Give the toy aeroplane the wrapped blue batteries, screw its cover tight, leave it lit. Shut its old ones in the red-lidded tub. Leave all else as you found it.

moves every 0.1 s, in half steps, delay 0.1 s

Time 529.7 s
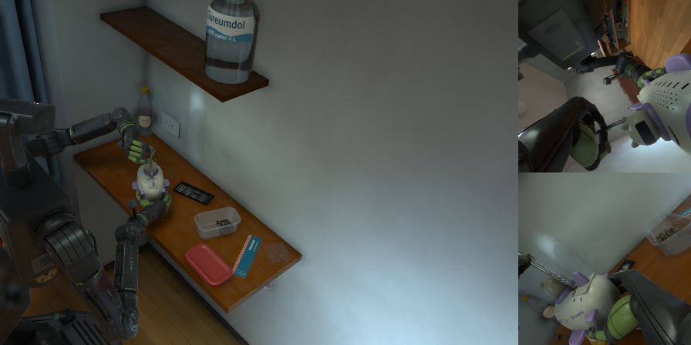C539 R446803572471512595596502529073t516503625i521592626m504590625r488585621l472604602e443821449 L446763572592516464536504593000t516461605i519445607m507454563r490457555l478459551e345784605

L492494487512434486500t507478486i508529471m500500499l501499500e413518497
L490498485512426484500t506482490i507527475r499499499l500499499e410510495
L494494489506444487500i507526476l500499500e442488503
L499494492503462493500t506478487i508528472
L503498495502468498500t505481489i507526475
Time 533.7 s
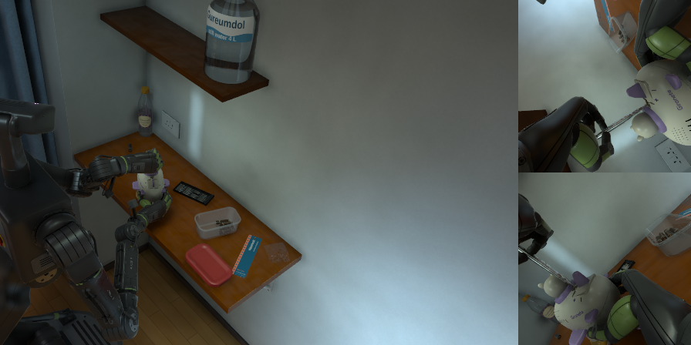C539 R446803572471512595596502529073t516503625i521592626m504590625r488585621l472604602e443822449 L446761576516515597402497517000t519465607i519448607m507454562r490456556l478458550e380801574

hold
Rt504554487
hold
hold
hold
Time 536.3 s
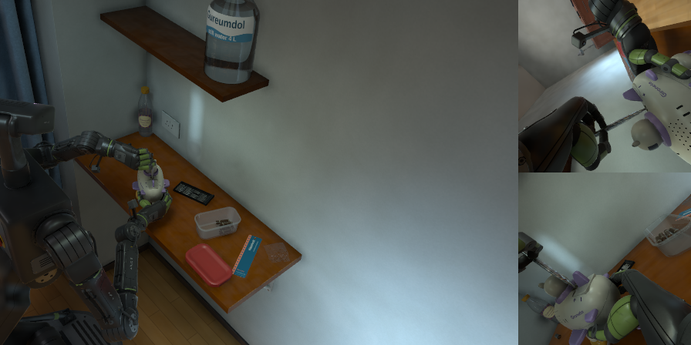C539 R446803572471513595596502528073t516503625i521592626m504590625r488585621l472604602e443822449 L447763574586516548451501587000t515461605i519445608m507454563r490456556l478458550e338794600

L499512506498542502500
L499512508498540502500e483478511
L501512506500542502500e507512495
L500512500500536500500t507475484i509531467e515518492
L500510500500520500500
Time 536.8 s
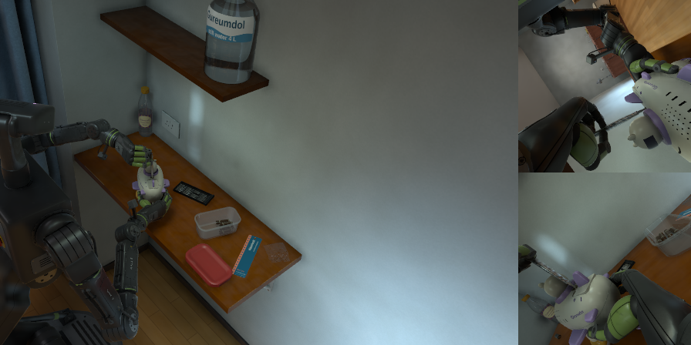C539 R446803572471513595596502528073t516503625i521592626m504590625r488585621l472604602e443822449 L446763573598517513487501599000t515461605i519445607m507454563r490456556l478458550e331784606

hold
hold
hold
hold
hold
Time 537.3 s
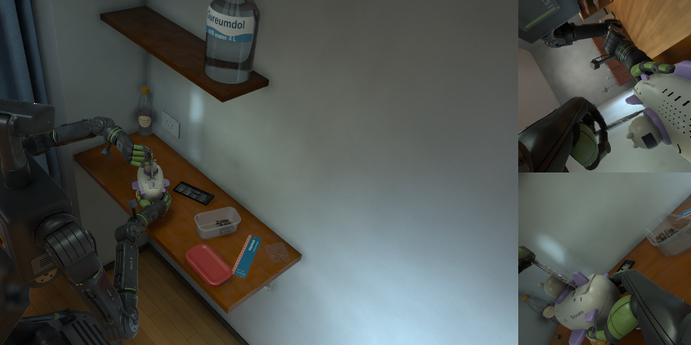C539 R446803572471513595596502529073t516503625i521592626m504590625r488585621l472604602e443822449 L446764573599517504495501600000t515461605i519445608m507454563r490456556l478458550e332785606

hold
L502510500
hold
hold
hold
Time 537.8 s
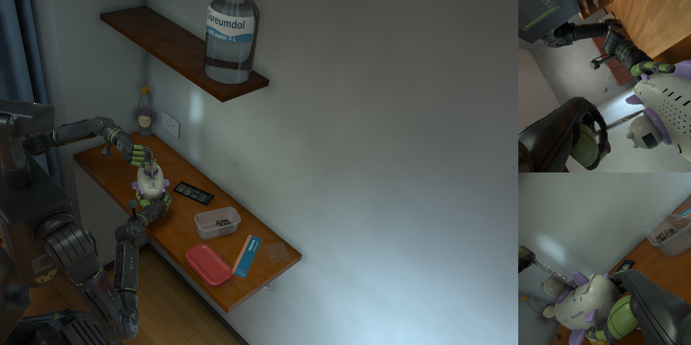C539 R446803572471513595596502529073t516503625i521592626m504590625r488585621l472604602e443822449 L446764573598517504495501600000t515460605i519444608m507454563r490456556l478458550e332785606

hold
hold
hold
hold
hold
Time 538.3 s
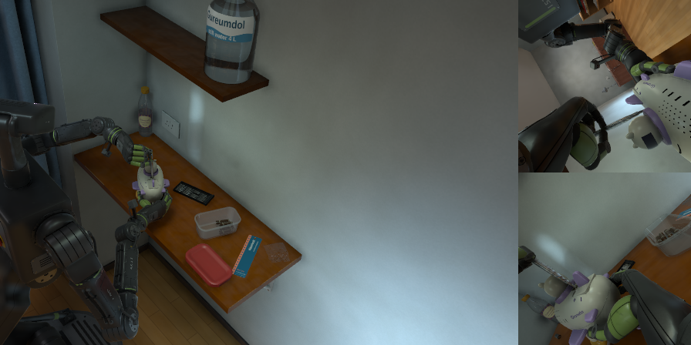C539 R446803572471513595596502529073t516503625i521592626m504590625r488585621l472604602e443822449 L446764573599517504495501600000t515460605i519444608m507454563r490456556l478458550e332785606

hold
hold
hold
Lt508476484i509531466
hold
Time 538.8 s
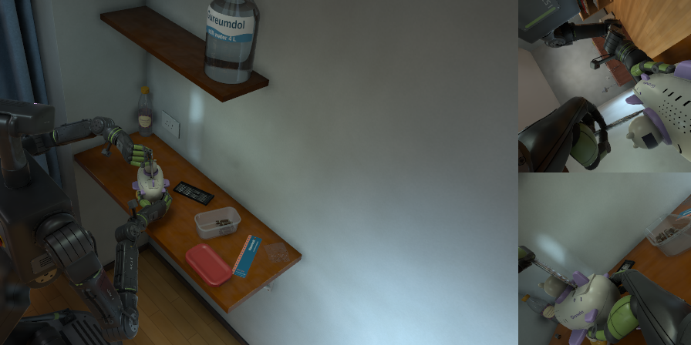C539 R446803572471513595596502529073t516503625i521592626m504590625r488585621l472604602e443822449 L446764573599517504495501600000t515460605i519444608m507454563r490456556l478458550e332785606

hold
hold
hold
hold
hold
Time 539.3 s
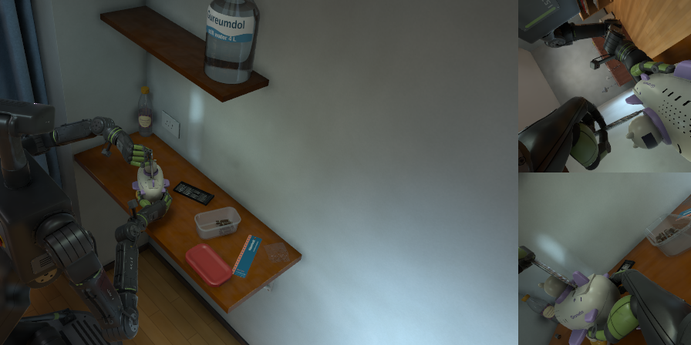C539 R446803572471513595596502529073t516503625i521592626m504590625r488585621l472604602e443822449 L446764573599517504495501600000t515461605i519444607m507454563r490456556l478458550e332785606

hold
hold
hold
hold
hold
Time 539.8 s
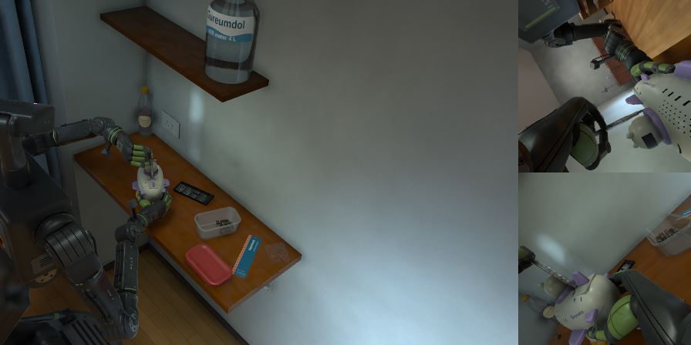C539 R446803572471513595596502529073t516503625i521592626m504590625r488585621l472604602e443822449 L446764573599517504495501600000t515461605i519444607m507454563r490456556l478458550e332785606

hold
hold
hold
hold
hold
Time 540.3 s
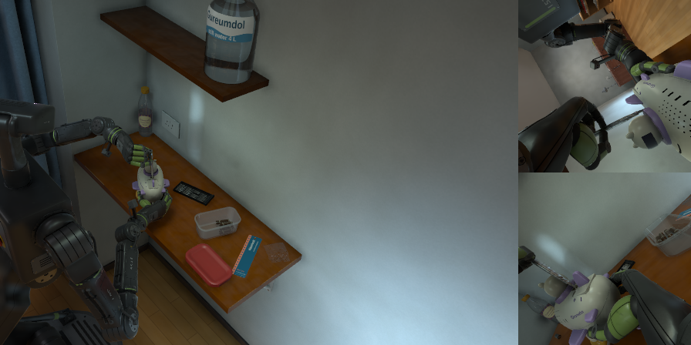C539 R446803572471513595596502529073t516503625i521592626m504590625r488585621l472604602e443822449 L446764573599517504495501600000t515461605i519444607m507454563r490456556l478458550e332785606

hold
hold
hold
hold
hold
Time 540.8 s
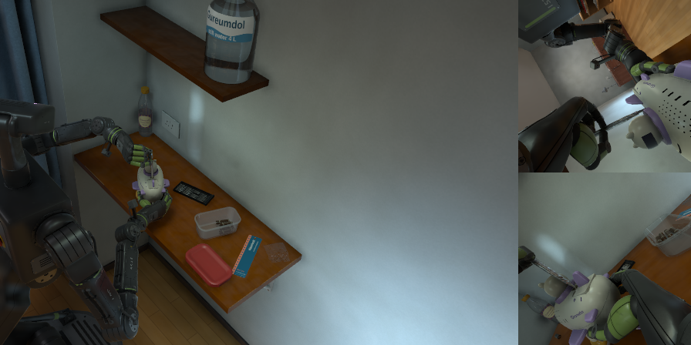C539 R446803572471513595596502529073t516503625i521592626m504590625r488585621l472604602e443822449 L446764573599517504495501600000t516461605i519444607m507454563r490456556l478458550e332785606

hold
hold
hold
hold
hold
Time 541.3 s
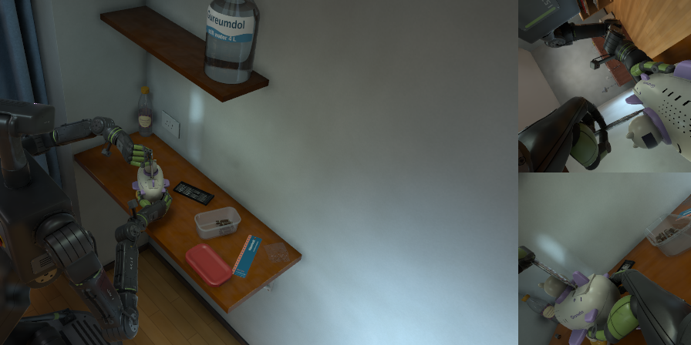C539 R446803572471513595596502528073t516503625i521592626m504590625r488585621l472604602e443822449 L446764573599517504495501600000t516461605i519444607m507454563r490456556l478458550e332785606

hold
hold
Lt509476484
hold
hold
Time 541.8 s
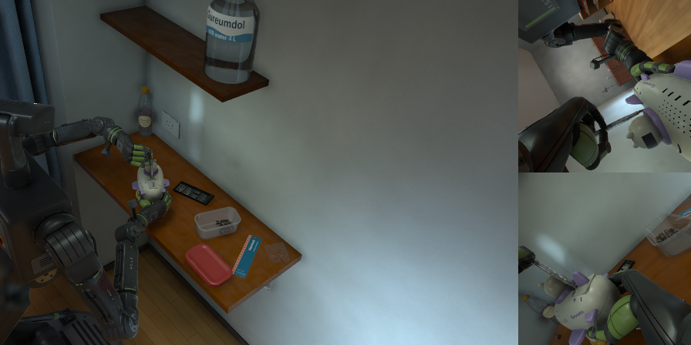C539 R446803572471513595596502528073t516503625i521592626m504590625r488585621l472604602e443822449 L446764573599517504495501600000t516461605i519444607m507454563r490456556l478458550e332785606

hold
hold
hold
hold
hold
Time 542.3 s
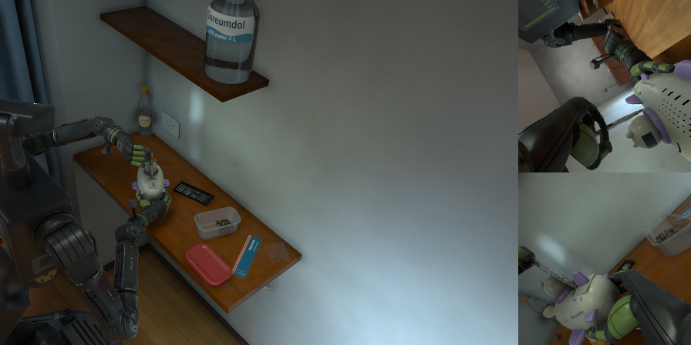C539 R446803572471513595596502528073t516503625i521592626m504590625r488585621l472604602e443822449 L446764573599517504495501600000t517461605i519445607m507454563r490456556l478458550e332784606

hold
hold
hold
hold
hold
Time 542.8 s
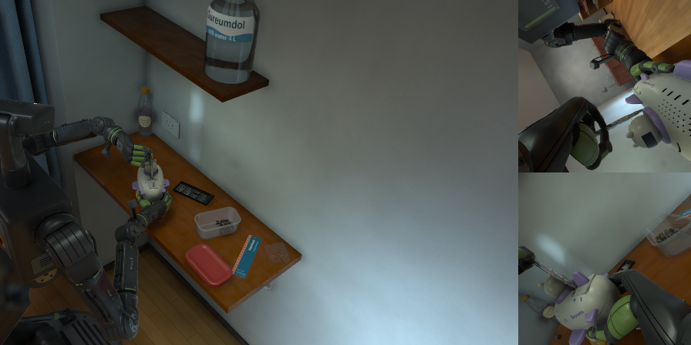C539 R446803572471513595596502528073t516503625i521592626m504590625r488585621l472604602e443822449 L446764573599517504495501600000t517461605i519445607m507454563r490456556l478458550e332784606

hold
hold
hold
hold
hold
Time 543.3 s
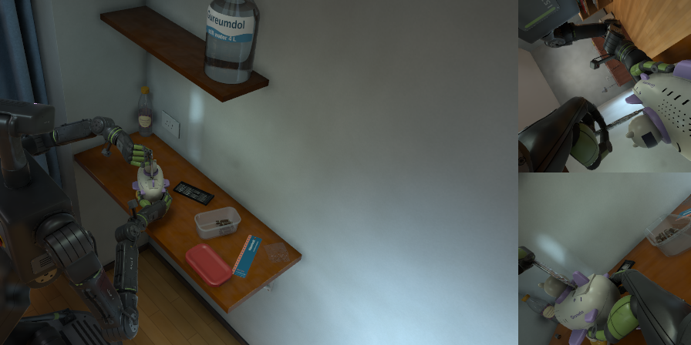C539 R446803572471513595596502528073t516503625i521592626m504590625r488585621l472604602e443822449 L446764573599517504495501600000t518461605i519445607m507454563r490456556l478458550e332784606

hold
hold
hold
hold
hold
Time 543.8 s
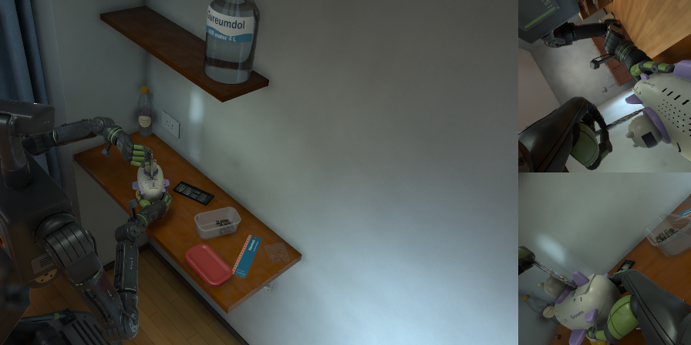C539 R446803572471513595596502528073t516503625i521592626m504590625r488585621l472604602e443822449 L446764573599517505495501600000t518461605i519445607m507454563r490456556l478458550e332784606

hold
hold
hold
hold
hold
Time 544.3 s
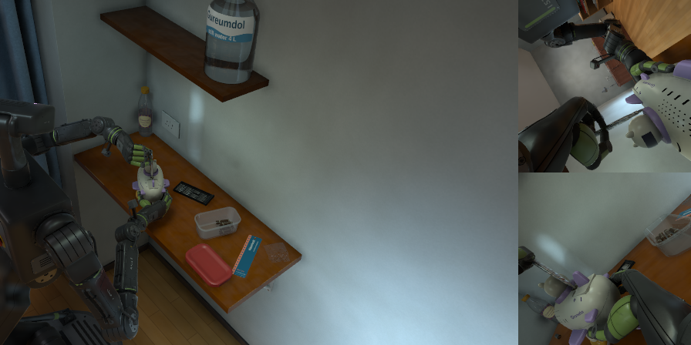C539 R446803572471513595596502528073t516503625i521592626m504590625r488585621l472604602e443822449 L446763573599517505495501600000t518461605i519445607m507454563r490456556l478458550e332784606

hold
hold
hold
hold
Rt503554487
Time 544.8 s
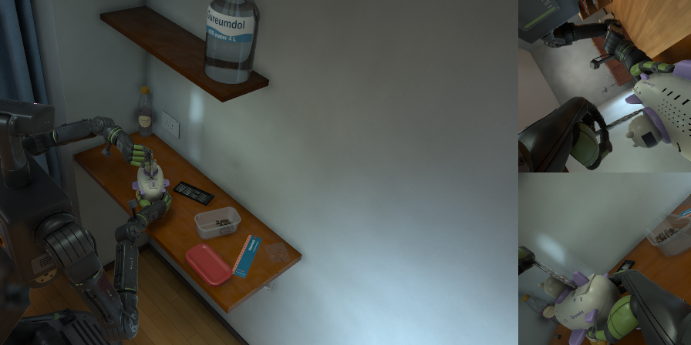C539 R446803572471513595596502528073t516503625i521592626m504590625r488585621l472604602e443822449 L446764573599517505495501600000t518461605i519445607m507454563r490456556l478458550e332784606

hold
hold
hold
hold
hold
